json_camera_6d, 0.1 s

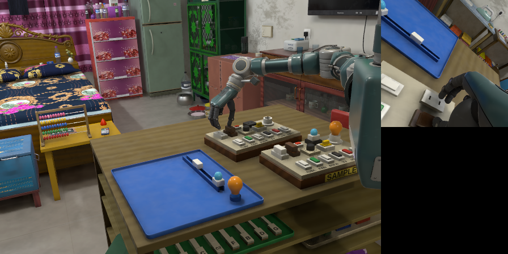R 126 -11 1340, 7 93 35, -91 20 -36, 33, tips 16 24 123, 24 71 125, 7 71 125, -10 40 66, -21 39 60. Base. Camera 528, -6 -94 -33
{"arm": {"position": [0.126, -0.011, 1.340], "rotation": [0.411, 0.290, -0.864, -0.909, 0.205, -0.364], "gripper": 0.033, "thumb": [0.016, 0.024, 0.123], "index": [0.024, 0.071, 0.125], "middle": [0.007, 0.071, 0.125], "ring": [-0.010, 0.040, 0.066], "little": [-0.021, 0.039, 0.060]}, "base": [0.000, 0.000, 0.000]}

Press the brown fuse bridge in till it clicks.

{"arm": {"position": [0.119, -0.029, 1.327], "rotation": [0.419, 0.278, -0.864, -0.906, 0.188, -0.379], "gripper": 0.033, "thumb": [0.015, 0.023, 0.125], "index": [0.024, 0.071, 0.126], "middle": [0.007, 0.071, 0.125], "ring": [-0.010, 0.040, 0.066], "little": [-0.021, 0.039, 0.059]}, "base": [0.000, 0.000, 0.002]}
